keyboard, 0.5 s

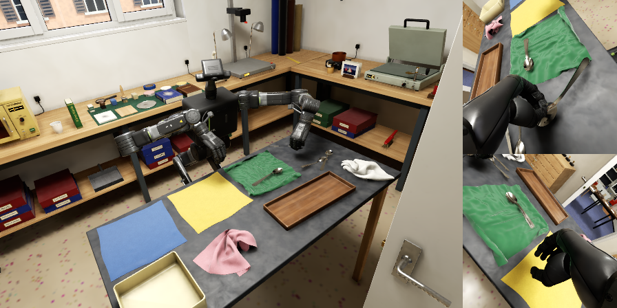R -117 707 1073, 0 100 0, 83 0 -56, 21, tips 15 29 124, 21 64 125, 4 65 125, -12 65 121, -28 66 110. L 275 762 1210, 6 98 16, 65 -16 74, 0, tips 16 -41 123, 23 -54 124, 5 -48 124, -10 -43 56, -22 -42 51. Base. Camera 823, -4 54 84, 100 8 0

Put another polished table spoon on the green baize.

R> x1 L> d1 r13 i3
